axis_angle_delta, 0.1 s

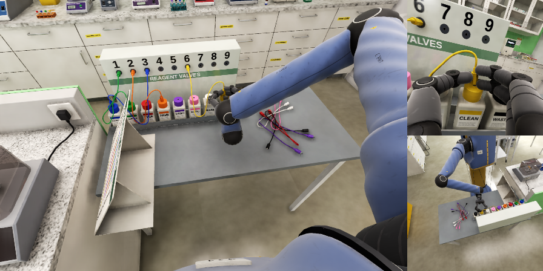R 811 -298 958, 98 -21 2, -21 -97 16, 5, tips 0 -16 158, 15 9 161, -15 14 159. Base. Camera 130 -26 1508, 62 -16 -77, -25 -97 0

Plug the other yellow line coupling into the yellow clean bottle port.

position: 0.1 0.0 0.4; rotation: 0.09 -1.00 0.02 0.2; gripper: 0.0; thumb: 0.0 1.1 -0.6; index: 0.0 -1.1 -0.6; middle: 0.0 -0.9 -0.4
